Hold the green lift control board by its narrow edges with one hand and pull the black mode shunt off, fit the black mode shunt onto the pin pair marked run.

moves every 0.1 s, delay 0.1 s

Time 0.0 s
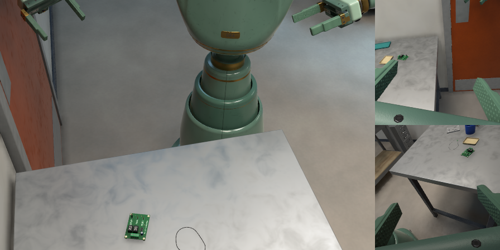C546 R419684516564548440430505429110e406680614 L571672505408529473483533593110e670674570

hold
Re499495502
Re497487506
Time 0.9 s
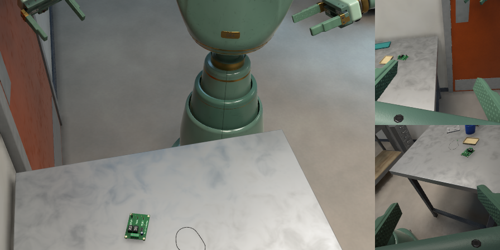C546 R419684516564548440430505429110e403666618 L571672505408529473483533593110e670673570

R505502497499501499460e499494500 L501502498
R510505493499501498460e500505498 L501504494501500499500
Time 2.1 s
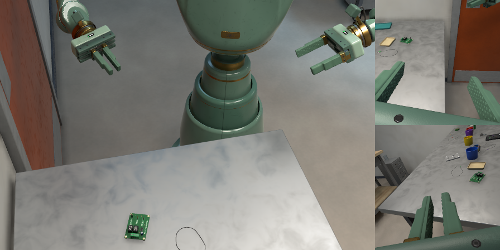C546 R457703491559521422419507441013e402677601 L572689485411538475483523596092e664682556

R532514483499504499500 L500515486503499498500
R528511487500504500500 L500512489502499498500
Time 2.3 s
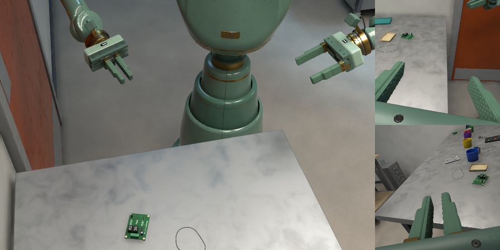C546 R464707487557520420418507443013e402679594 L572693482412540476483521596092e662684553

R524510489501504501500 L501511490502499499500
R521510490501504501500 L501511491502499499500
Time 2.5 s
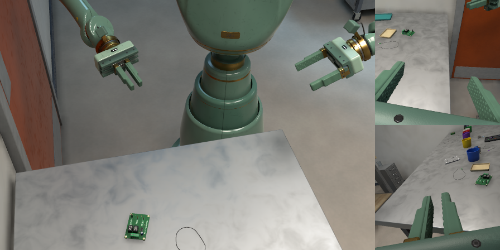C546 R470709484554520419416507446013e401677587 L572695479412541476482519597092e660686552

R526512487502504502500e506504468 L500514489502499498500
R536517483504505503500e512512459 L499518486503499498500
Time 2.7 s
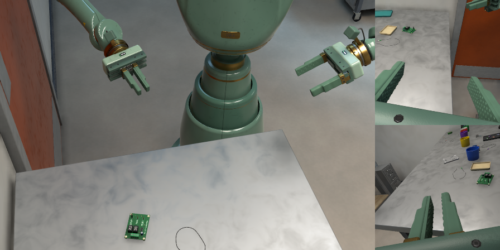C546 R475711481552522417415507449013e403678580 L572698477413543476482518597092e659687550

R542519482507505505500e517513452 L499520484504499498500
R545519483508505506500e522514451 L500521483504499498500
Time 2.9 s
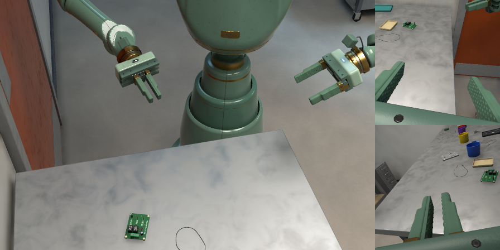C546 R485715477548527416412506452013e406681570 L572703473413544477482515597092e656689547

R545518484509506506500 L500521485503499498500
R545517485510506506500 L499522486503499498500
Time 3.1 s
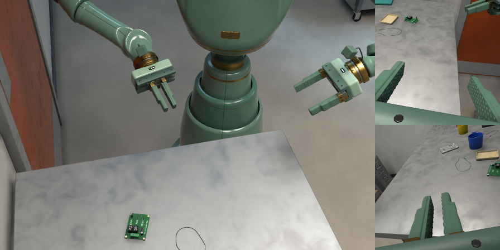C546 R495720473543534416410505456013e412685559 L572708470414546478482513597092e654691545

R545516487512506506500 L499522485503499498500
R545515488512506506500 L499522486503499498500
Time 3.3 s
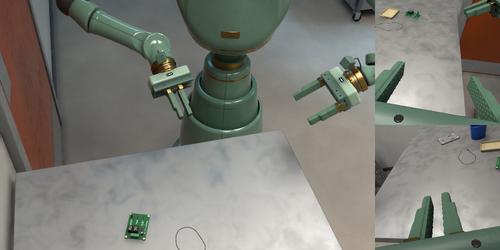C546 R502722471539541417409504459013e416686554 L571711467415547478481511598092e652692544

R547514488512505506500 L498522487503499498500
R546513490513505506500 L498523487504499497500
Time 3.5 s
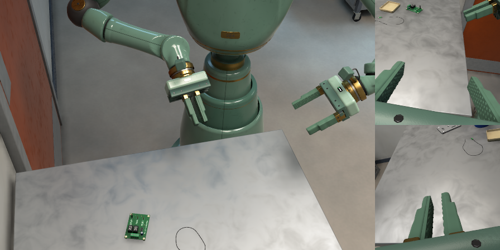C546 R515727467532552421407503464013e431690540 L571718463415549479481508598092e648695540

R547512491513506506500 L498523487504499497500
R547511492512506505500 L498522488503499498500
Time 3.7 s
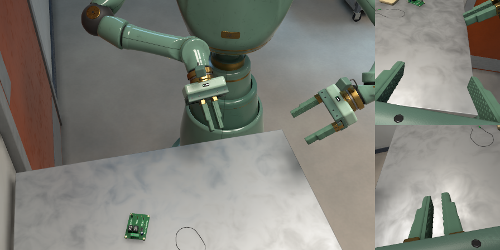C546 R525730465526561425405502469013e443691533 L570723460417552481481505598092e644696538

R545509494510506504500 L498522489503499498500
R541507495509505503500 L498520490503498498500
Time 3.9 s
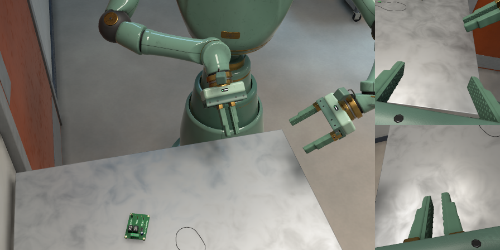C546 R535732464521567429404501473013e456692528 L570728457417553482480503598092e641697535

R536505496507504503500 L498517492502499498500
R530503498505503502500 L498514494502499498500
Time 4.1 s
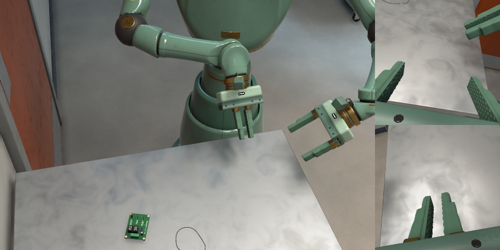C546 R542733463518571432403501475013e461691526 L570731456418554482479502598092e640698535

R522502499503503501500 L499510496
R515501499 L499507497
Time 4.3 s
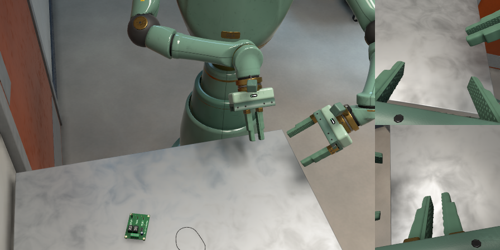C546 R549734462515574434402500478013e473691525 L569735454419555482479500598092e637698533

R508500500501501500500 L499504498
hold
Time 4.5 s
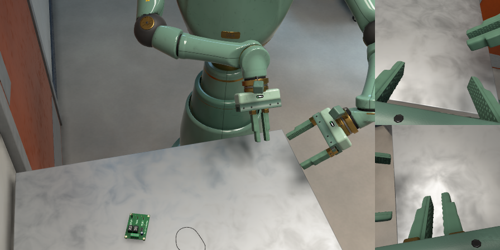C546 R551734462514575435402500479013e475691524 L569736454419556482479500598092e636699532

hold
L500499501
hold
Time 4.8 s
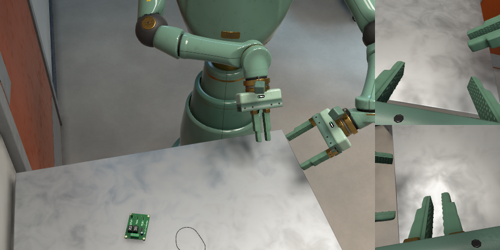C546 R551734462514575435402500479013e475691524 L569736454419556482479500598092e636699532

hold
L500499501
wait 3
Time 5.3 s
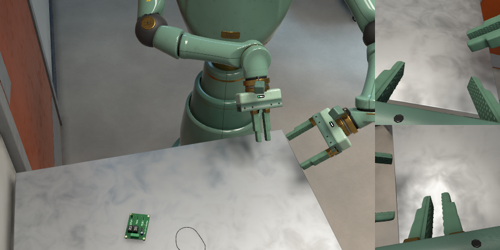C546 R551734462514575435402500479013e475691524 L569736454419556482479500598092e636699533

B501500499
B503499497
B506497495
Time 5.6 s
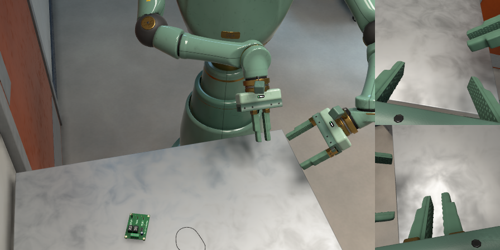C546 R551734462514575435402500479013e475691524 L569735454419556482479500598092e636699532

B509495493
B511494490
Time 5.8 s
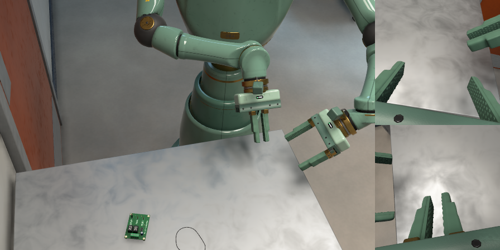C546 R549734461513575435402500480013e474691524 L567735453419556483480500598092e635699530

B514493488
R500500500 B516492486
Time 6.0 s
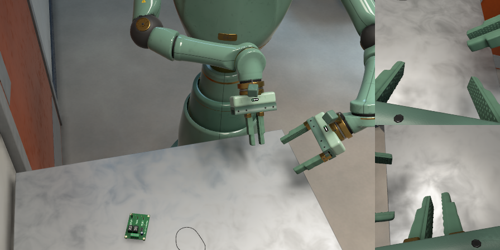C546 R545734458513575435402500481013e471691522 L563736450418556484481500598092e632699527

B518491484
B520490482
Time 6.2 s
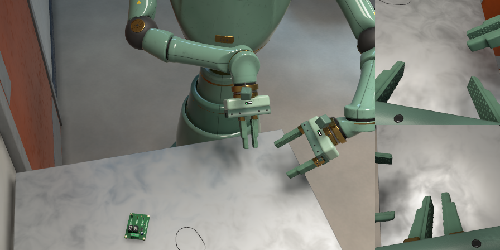C546 R539734454511575434401500484013e465691519 L557736445418556486484500599092e627699518

B522489481
B524489480
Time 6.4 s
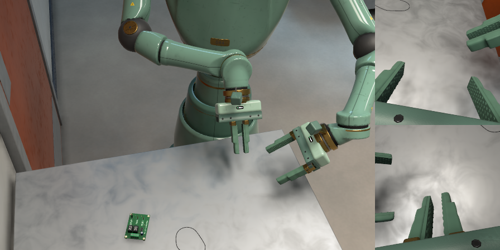C546 R532734450509575434401500487013e460691517 L549735440418556489487500599092e621699511

B525488478
B526487477
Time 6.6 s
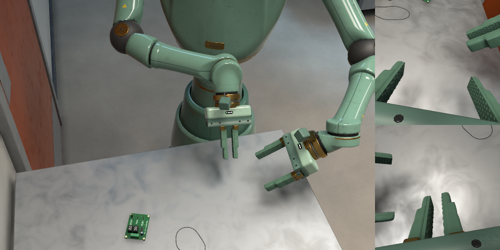C546 R524734445507575434401500490013e454691514 L541735434417556491490500599092e615699503

B526487477
B527487477
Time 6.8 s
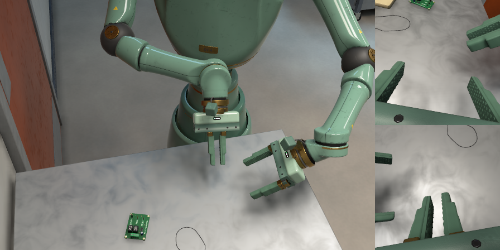C546 R515734440505575433400500493013e448691512 L532736429417556494493500600092e608699495

B527486477
B526486477
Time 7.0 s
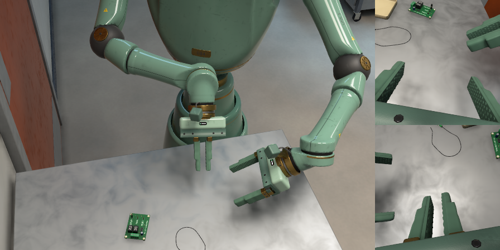C546 R508734436503575433400500496013e445691510 L525735425417556496496500600092e605699491

B526487478
B525488478
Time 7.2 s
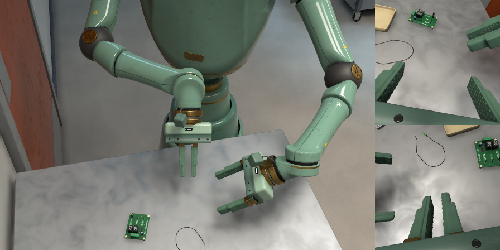C546 R497734431500575433400500501013e435691507 L513736419417556500500500600092e594699479

B523489479
B522489481
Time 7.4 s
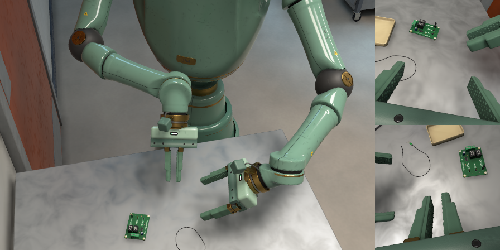C546 R488734427498575433400500504013e429691506 L504736415417556503504500600092e587699473

B521490482
L500499501 B519491484
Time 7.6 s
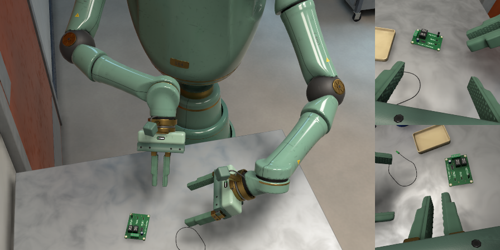C546 R480734424496575433400500507013e424691504 L496736411417556505506500600092e580699467

B516492486
B514493488
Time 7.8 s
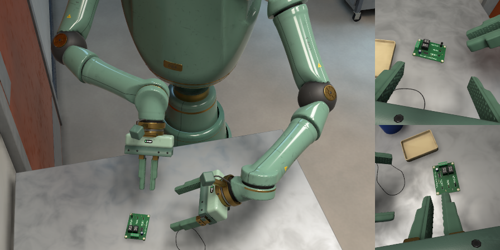C546 R475734422495575434400500509013e421691504 L490736409417556507508500600092e578699465

B511494490
B509496492
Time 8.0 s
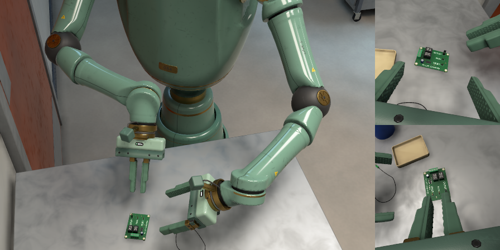C546 R469734420493575434401500511013e416691503 L484735407417556509511500599092e572699460

B506497495
hold
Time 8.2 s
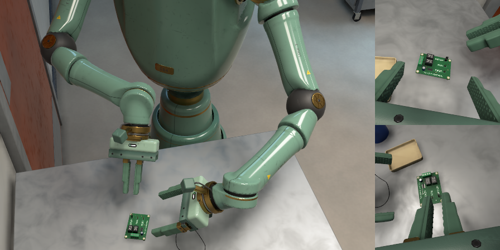C546 R466734419492575434401500512013e415691503 L481735406417556509512500599092e570699458

hold
hold
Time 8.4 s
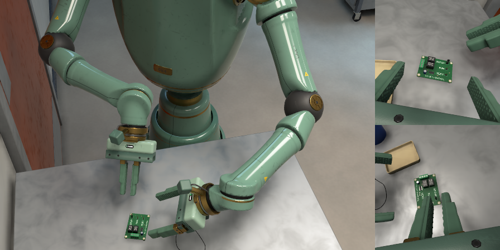C546 R465734419492575434401500512013e414691503 L480736405418556510512500599092e569699458

hold
hold
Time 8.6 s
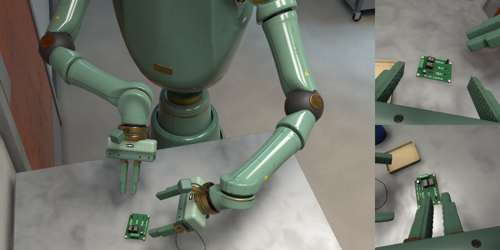C546 R466734419492575434401500512013e414691503 L480735405417556510512500599092e569699458

hold
hold
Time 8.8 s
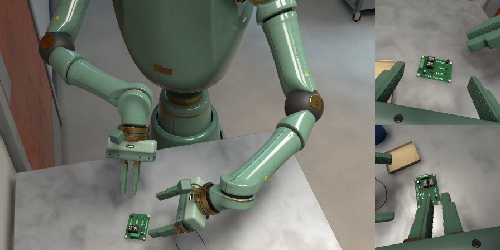C546 R466734419492575434401500512013e414691503 L480736405417556510512500599092e569699458

R501502500 L498502501
R502505498 L495504501
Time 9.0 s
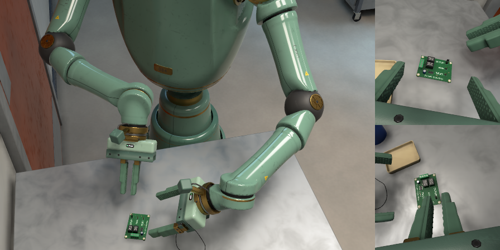C546 R466735419492575434401500512013e415691503 L480736405417556510512501599092e569699458

R503509496 L492508502
R504511495 L490510502
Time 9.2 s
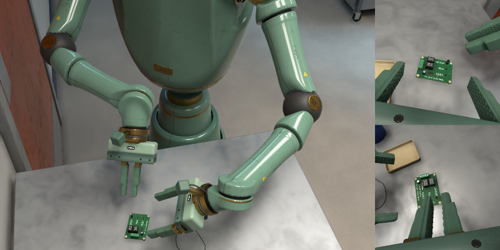C546 R466737418492575434401500512013e416691502 L478737406417556510512500599092e568700458

R504512495 L490512502
R502513494 L490513502
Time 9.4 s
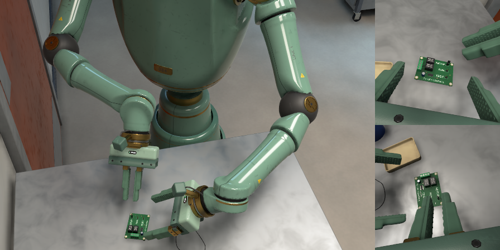C546 R467739417492575434401500512013e418692502 L476740406417556510512500599092e565701458

R501513493500499500500 L491514502
R500512492 L491514502
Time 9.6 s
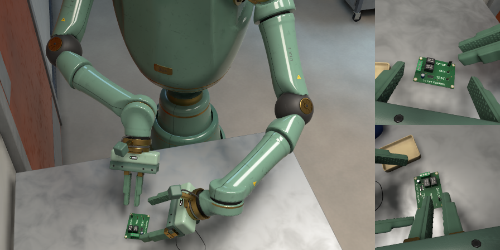C546 R468742415492575434401500512013e419692502 L474743406417555510512500599092e564701458

R499510493 L493513502
R500509494499500500496 L495511502500500501490
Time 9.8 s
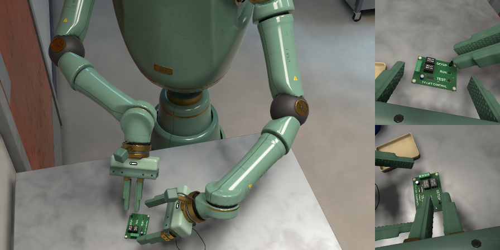C546 R467745413492575434401500511013e422692501 L472747407417555510512500599092e560703459

R500506496 L497508501
R500504498 L498504500
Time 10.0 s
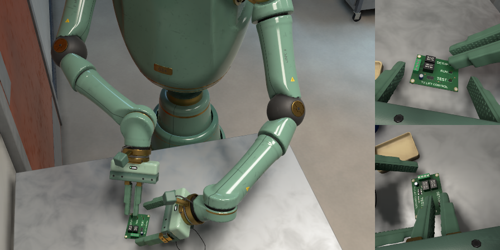C546 R467747412492574433401500512009e423692501 L471749407417555510512500599082e559704459

L499502500
hold
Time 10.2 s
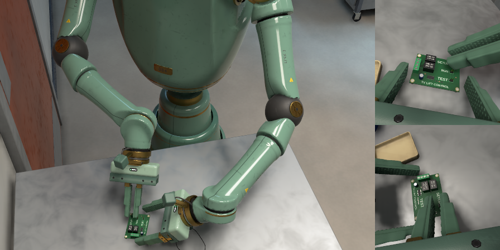C546 R467747412492574433401500512009e423692501 L471749407417555510512500599082e559704459

hold
L500499500500500500478
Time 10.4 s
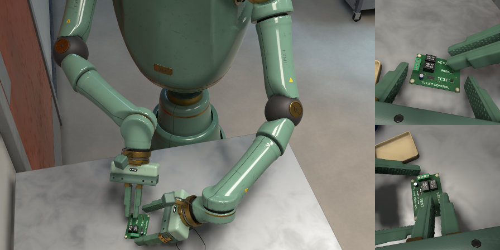C546 R467747412492574433401500511009e423692501 L471749407417555510512500599082e558704459

hold
hold
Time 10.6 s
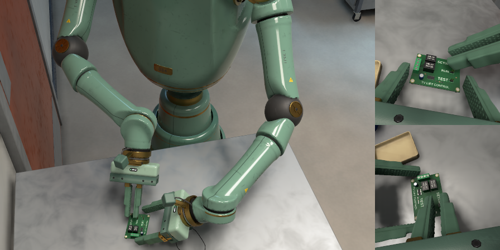C546 R467747412492574433401500511009e423692501 L471749407417555510512500599069e558704459

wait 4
R499500500500499500490 L500500501
hold
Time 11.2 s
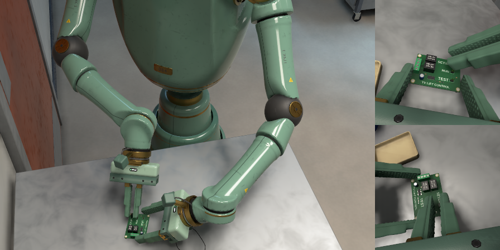C546 R467747412492574433401500511009e423692501 L471749407417555510512500599069e558704459

hold
hold
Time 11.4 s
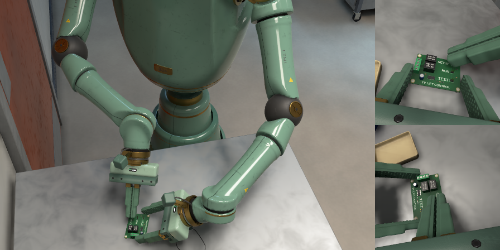C546 R467747412493574433401500511001e423692501 L471749407417555510512500599069e558704459

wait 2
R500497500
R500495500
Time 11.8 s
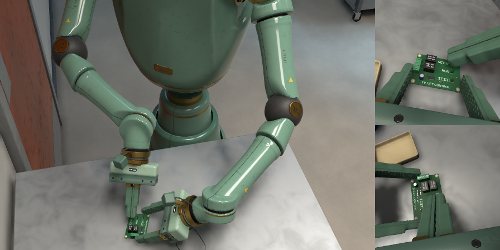C546 R467747412493574433401500511000e423692501 L471749407417555510512500599069e558704459

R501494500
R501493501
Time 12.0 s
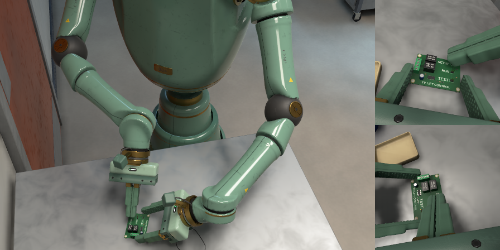C546 R467746412493574434401500511000e423692501 L471749407417554510512500599069e558704459

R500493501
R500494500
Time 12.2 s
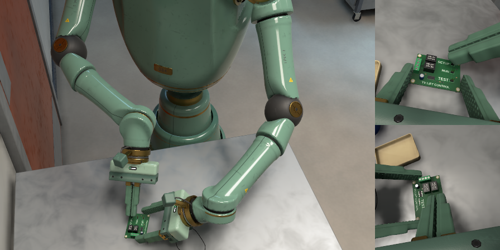C546 R467745412493574433401500511002e422692501 L471749407417555510512500599069e558704459

R500496500 L500500500
R502497500
